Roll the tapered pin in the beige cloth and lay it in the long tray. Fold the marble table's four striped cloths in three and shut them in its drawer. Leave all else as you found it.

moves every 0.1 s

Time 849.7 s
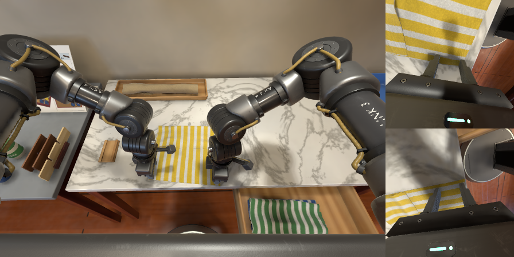C554 R522660312500600500496500400046e569557332 L462660316499600500495500400047e414555330 E500554

R500504500 L500504500
R500505500 L500505500
R500505499 L500504500
R500504499 L500503500500500500497
L500503500500500500496
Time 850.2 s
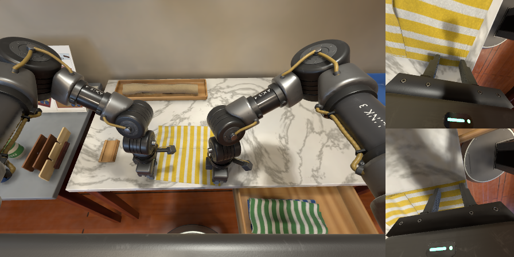C554 R522662313500600500496500400046e569559333 L462661317500600500495500400044e414557330 E500554

R500503500 L500502500
hold
R500502499 L500502501500500500503
hold
hold
L500501500
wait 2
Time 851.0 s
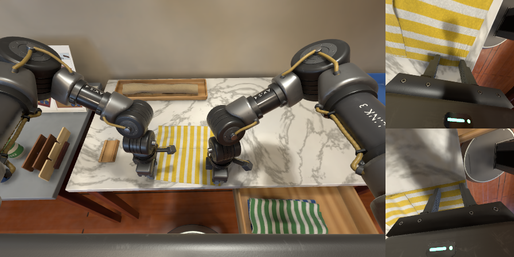C554 R522661312500600500496500400046e569559332 L462661317500600500495500400046e414556330 E500554

R501502500500500500497 L500502500500500500496
R501502501 L500502501
R500502502500500500493 L500501502500500500493
R500502502 L500502503
R500502502499500500496 L500502503500499500490
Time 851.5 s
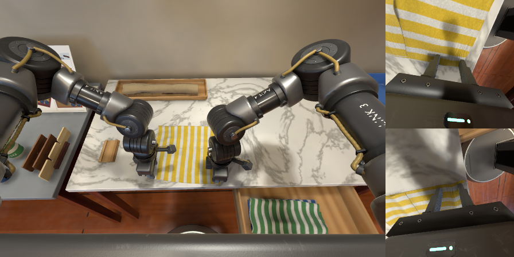C554 R522661313500600500496500400035e569559333 L462661317500600500495500400040e413556330 E500554

R501503503 L500501503
R501502503500500500497 L500502503500500500495
R501502503 L500502503
R500502503500500500496 L500502503500500500497
R500502503 L500501503
